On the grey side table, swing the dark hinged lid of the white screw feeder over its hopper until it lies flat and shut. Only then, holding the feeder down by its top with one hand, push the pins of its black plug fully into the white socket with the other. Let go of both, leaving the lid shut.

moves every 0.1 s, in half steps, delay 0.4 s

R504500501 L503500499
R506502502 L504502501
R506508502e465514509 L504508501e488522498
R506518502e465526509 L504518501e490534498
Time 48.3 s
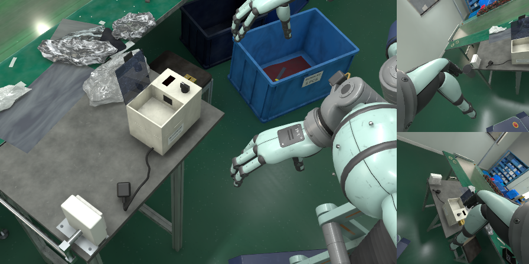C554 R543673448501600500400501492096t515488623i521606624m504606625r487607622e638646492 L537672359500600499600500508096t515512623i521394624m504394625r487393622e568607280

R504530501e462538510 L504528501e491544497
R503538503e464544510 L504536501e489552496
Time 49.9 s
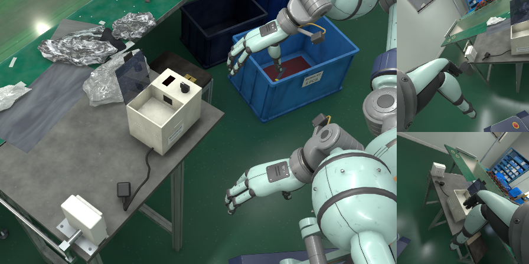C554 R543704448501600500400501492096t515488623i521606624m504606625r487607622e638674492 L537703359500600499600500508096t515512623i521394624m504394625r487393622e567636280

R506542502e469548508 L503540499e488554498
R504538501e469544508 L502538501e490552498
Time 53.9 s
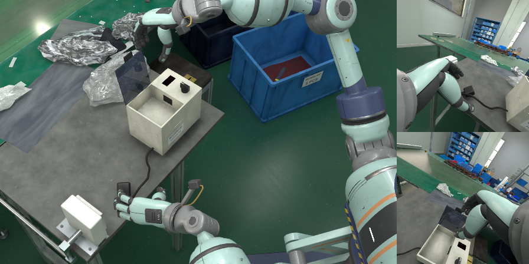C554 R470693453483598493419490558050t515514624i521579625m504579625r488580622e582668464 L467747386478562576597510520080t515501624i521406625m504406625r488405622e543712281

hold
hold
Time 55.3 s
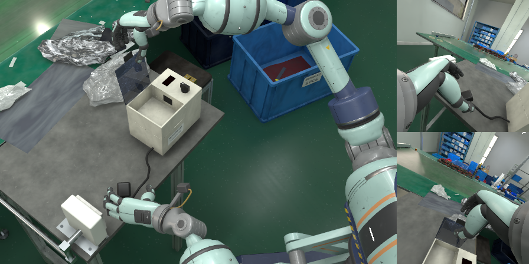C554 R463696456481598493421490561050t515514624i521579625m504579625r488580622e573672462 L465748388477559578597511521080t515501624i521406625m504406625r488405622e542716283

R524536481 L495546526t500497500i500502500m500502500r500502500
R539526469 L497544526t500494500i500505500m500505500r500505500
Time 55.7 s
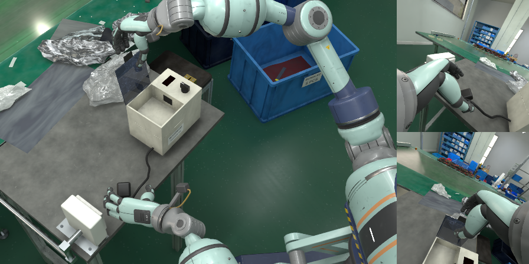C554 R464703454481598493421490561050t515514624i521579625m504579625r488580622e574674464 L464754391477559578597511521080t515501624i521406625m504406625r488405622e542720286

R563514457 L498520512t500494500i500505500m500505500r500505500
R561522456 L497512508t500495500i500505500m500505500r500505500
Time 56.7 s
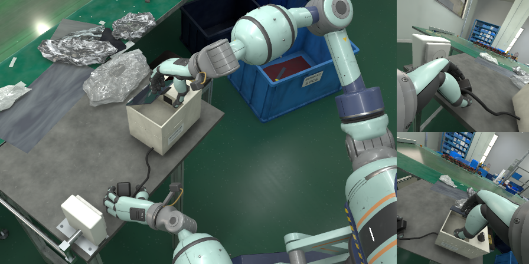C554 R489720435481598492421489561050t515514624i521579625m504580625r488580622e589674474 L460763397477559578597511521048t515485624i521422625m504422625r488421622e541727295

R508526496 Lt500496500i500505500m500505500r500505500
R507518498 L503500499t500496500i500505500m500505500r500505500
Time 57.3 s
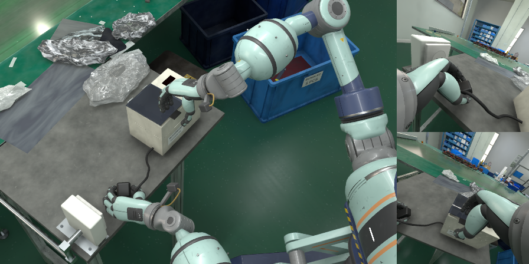C554 R492730433481598492421490561050t515514624i521579625m504579626r488580622e588677476 L459763396477559578597511521035t515480624i521430626m504430625r488430622e541727296

R504508501 Lt505454479i499527490m500515495
Rm500501500 Lt505455479i499528489
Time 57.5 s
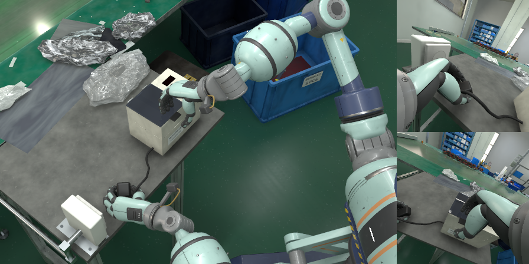C554 R492731433481598492421490561050t515514624i521579625m504579626r488580622e588678476 L459763396477559578597511521033t515479624i521432626m504431625r488434622e541727296

Lt505455479m501516494r500503500
Lt505454478i498529489m501517494r500504500
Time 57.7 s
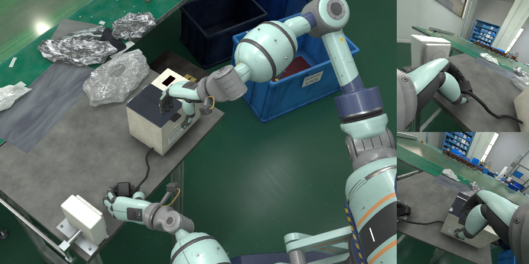C554 R492732433481598492421489561050t515514624i521579625m504579625r488580622e588678476 L459763396477559578597511521030t515477624i521432625m504431625r488435622e541727296

Lt505453478i498530489m501518494r501508497
Rt500502500i500498500m500500501r500498500 L504498499498500499500i500531488r501509497
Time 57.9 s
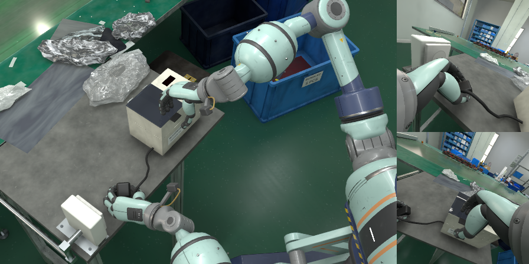C554 R492732433481598493421489561050t515514624i521579625m504579624r488580622e588678476 L459763396477559578597511521030t515476624i522432626m504431625r487435622e541727296

R501496504t500505500i500495500m500496501r500495500 L504490499492502499500
R502486507t500509500i500492500m500492501r500491500 L504480501483506500500t504451477i499531488m500518494
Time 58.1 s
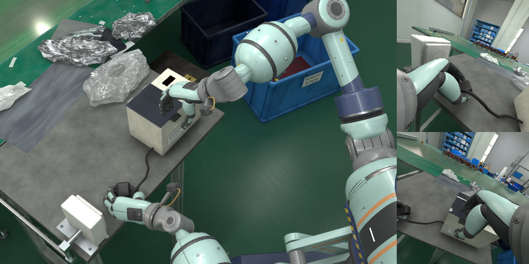C554 R492732433480598493421489561050t515514624i521579625m504579624r488580622e588678476 L459763396477559578597511521030t516476624i517431625m504432625r487437622e541727296

R500474511t500511500i500490500m500490500r500490500 L501472503476510502500e502462530
R500466517t500510500i500490500m500489500r500495500 L504474501471514504500t508449476m498520493r500502499e504468529
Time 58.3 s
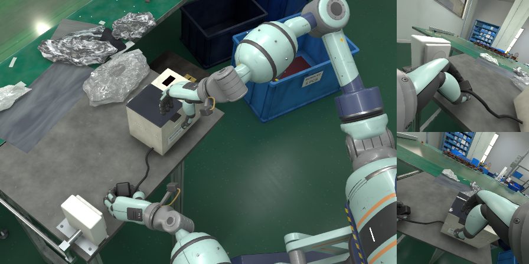C554 R492732433481598493421489561049t515515624i521578625m504579625r488579622e588678476 L459763396477560577597511521030t517477624i525433626m505432626r488440621e541727296

R497468525t500503500i500495500m500495500r500495500 L504478499468516505500e502486529
R492472533t500503500i500497500m500496500r500495500 L503484499466518507500e500508530
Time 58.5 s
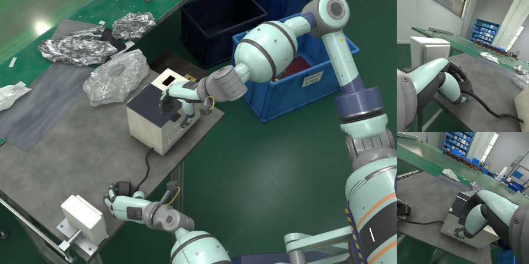C554 R492730434481598492421490561037t515521624i521573625m504573625r488573622e588678476 L459761396479565573598513517029t512478625i529436625m506432626r488444620e541722297

R488480545t500503499i500498499m500499499r500496500 L503488499467518509500t509448475i492528488m500520492r500502500e499520527
R488486551t501512497i500493498m500497499 L503492499467518509500e499524532
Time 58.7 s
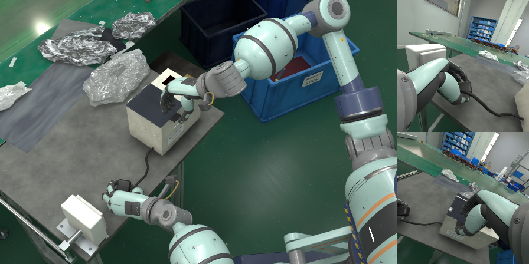C554 R492728435481598492421490561027t515526624i521568625m504568625r488569622e589678476 L459759396481570568598515512029t512478625i528436626m505432626r488445620e541718299

R488488555t500501500i500499500m500499500 L501490498467520509500e500526536
R488492555t500504499i500498500m500499500 L504492499467520509500e501518539
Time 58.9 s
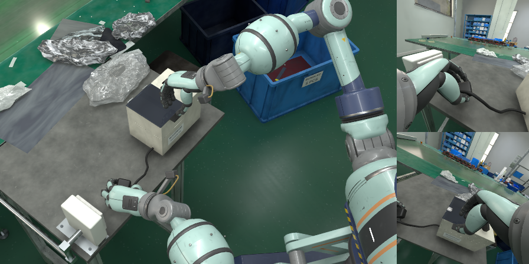C554 R490725439481598492421490561024t515527624i521566625m504566625r488567622e590678477 L459757396483578560598518504029t512478625i528436626m505432626r488445619e541717301

R486496555t499495501i500503501m500501500 L503492497467520509500i497531487m500521492r501503499
R486498555 L504488499467520509500
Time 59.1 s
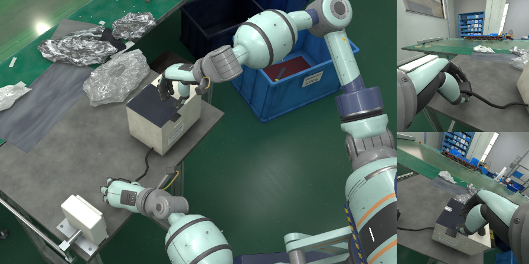C554 R488723445481598492421490561014t516534623i521561624m504564625r488565622e591680479 L458757396484585550597522493030t512478625i523434626m505432626r488446620e541718302

R488502555m500501501 L504490499467518509500
R489506553t500499501 L504490499467518509500
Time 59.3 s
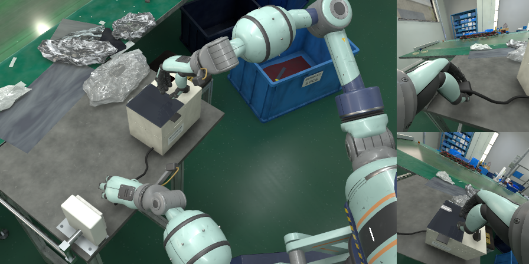C554 R486723451481598492421490561015t516533623i521562625m504564625r488565622e591682480 L458756395485590540596524483030t513478625i523434626m505432626r488446620e541719305

R489508549 L504492499467520509500
R491510543 L504492499467520509500
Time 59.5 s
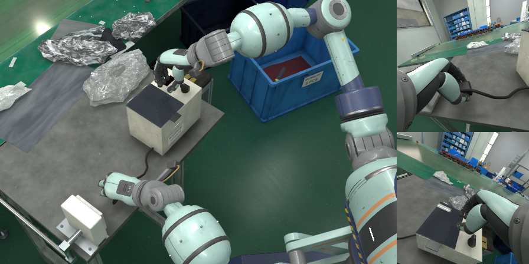C554 R485722455481598492421490561018t515531624i521563625m504564625r488565622e592683481 L458756395485593532594524476030t515478625i521434626m504433627r488447620e542717308

R492516533 L505492498466518511500
R497522525 L505492498467516514500
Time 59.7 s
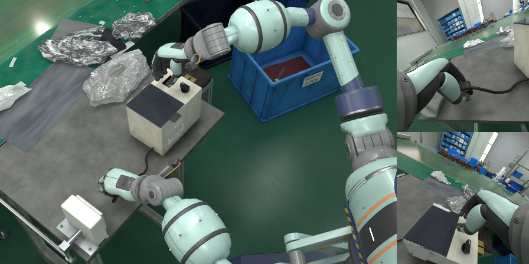C554 R483723461481598492421490561020t515529624i521564625m504565626r488565622e592685483 L458755395483596522591523467029t516478625i521433626m504433627r488448619e543715312

R502526513 L506496496467512514500
R502526505 L504496495468510518500
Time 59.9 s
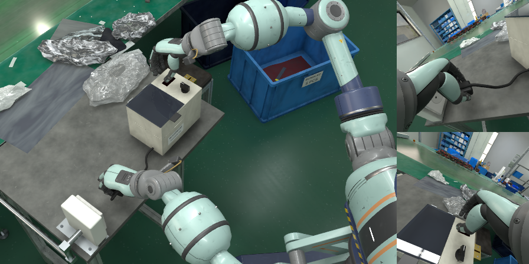C554 R481725466481598492421490561020t515529625i521564625m504565626r488565622e592687483 L457754394481598509587521455029t516477625i521433627m504433627r488448619e544714316

R503524503 L503498492469510521500
R504518501 L503500492469510521500e505522527
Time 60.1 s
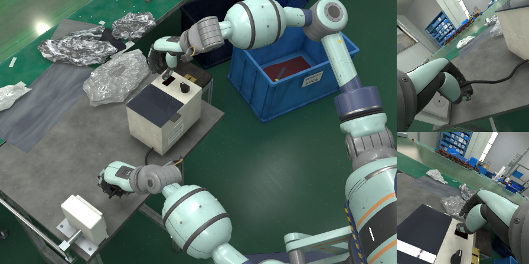C554 R481727468481598492421490561020t515530625i521564625m504565626r488565622e591688484 L457754394478597501584520449029t516477625i521433627m504433627r488448619e545713319

R504514499 L503500492469508521500e503532527
R504514501t500499500 L502504494468508523500e504528525
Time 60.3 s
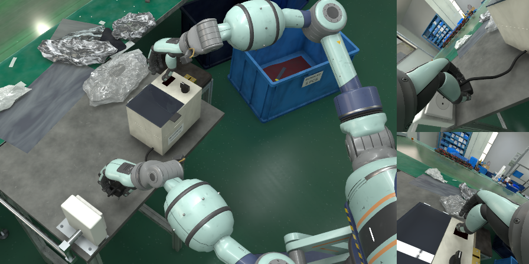C554 R480730469481598492421490561020t515530625i521564625m504565626r488565622e591690485 L456754393470594488580518443029t516477625i521433627m504433626r488448619e546712322

L500504494468508523500
R501514503 L498504495468508523500e504528523
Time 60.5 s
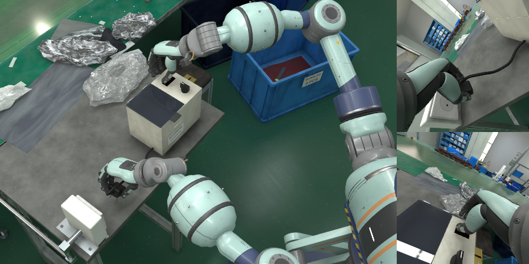C554 R480731469481598492421490561020t515530624i521564625m504565626r488565622e591691485 L455754393464591481577518439029t517477625i521433627m504433626r488448619e546712323

Rt500498501 L498502495468506523500
Rt500497501 L500506494469502521500
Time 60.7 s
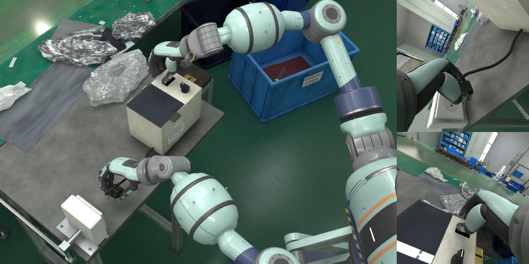C554 R481731469481598492421489561019t515531624i521564625m504565626r488565622e591691485 L455754391454583469573516434029t517477625i521433627m504433626r488448619e546714324

Rt501497501 L500506494470500523500e507530528
L499506497470500523500e509546529
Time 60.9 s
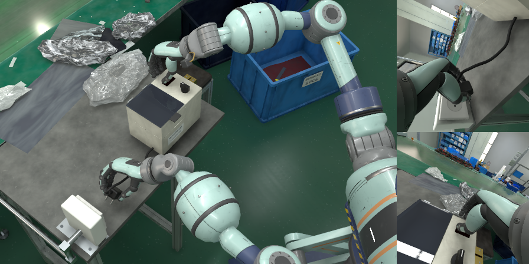C554 R481731469481598492421490561019t515531624i521564625m504565626r488565622e591691485 L454754391447575462570514430029t517477625i521433627m504433626r488448619e546714325

L499508497474500520500e505572527
Rt501496501e478496490 L499508491476498519500e506582519
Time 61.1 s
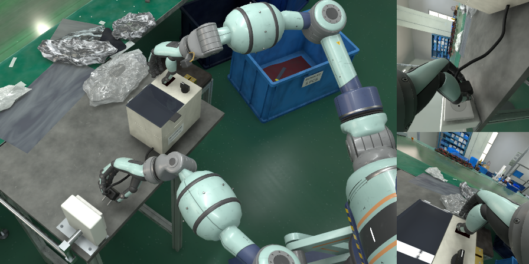C554 R480731469481598492421490561019t514531624i521564625m504565626r488565622e591691485 L453754390441566454569512429029t517477625i521433627m504433626r488448619e547715327

L500510487480498514500e507568515
hold
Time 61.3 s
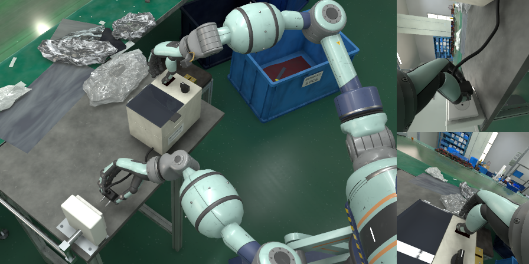C554 R481731469481598492421490561019t515531624i521564625m504565626r488565622e591691485 L452754389436555447568510427029t517477625i521433627m504433626r488448619e547718329

Rt501496501
hold
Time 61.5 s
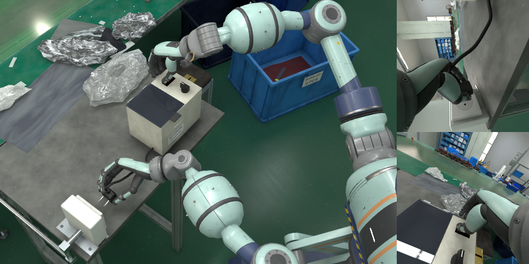C554 R480731469481598492421490561019t515530624i521564625m504565626r488565622e591691485 L452754388433547443568508427029t517477625i521433627m504433626r488448619e547726329

hold
Rt501495501
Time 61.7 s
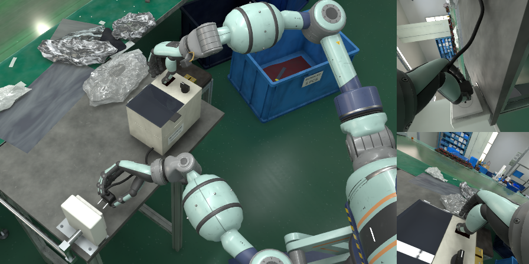C554 R480731469481598492421490561020t514530624i521564625m504565626r488565622e591690485 L452755388432545441568507427029t517477625i521433627m504433626r488448619e547730330

hold
L503500499
hold
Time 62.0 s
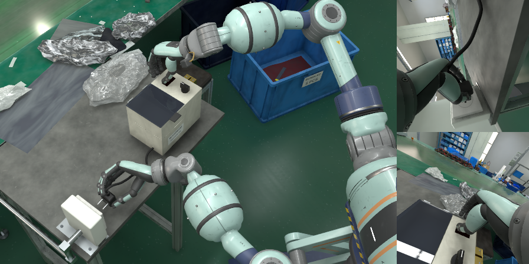C554 R480731469481598492421490561020t515530624i521564625m504565626r488565622e591690485 L452755388432544442568507427029t517477625i521433627m504433626r488448619e547730330

R504514501t502495502
hold
L503500499
Rt502494501
L501500496
R502516501t501493501 L500500494497500501500e503498514
R502518501e478500490 L497498490493500502500
L495494490490502503500
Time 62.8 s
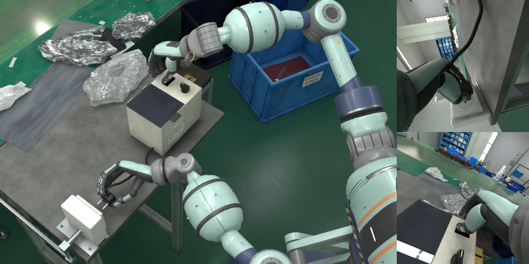C554 R481731469481598492421490561019t515531624i521564625m504565626r488565622e591690485 L452755388432544442568507427029t517477625i521433627m504433626r488448619e547730330

L495498490493502502500
L493494489493500502500
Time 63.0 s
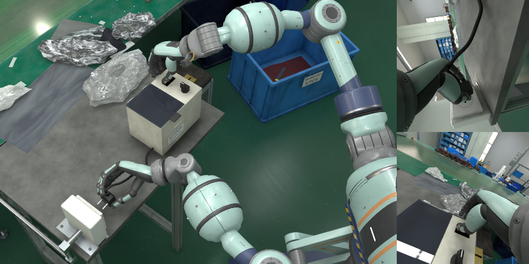C554 R480731469481598492421490561020t515530624i521564625m504565626r488565622e591690485 L451755387432543441568507427029t517477625i521433627m504433626r488448619e547729329

Rt501493502
R504518501t502493502 L501498496497500501500
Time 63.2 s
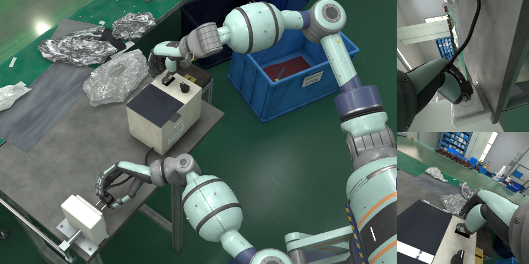C554 R481731469481598492421490561019t515530624i521564625m504565626r488565622e591691485 L451754386431541440567505426029t517477625i521433627m504433626r488448619e547729329

Rt502492502
hold
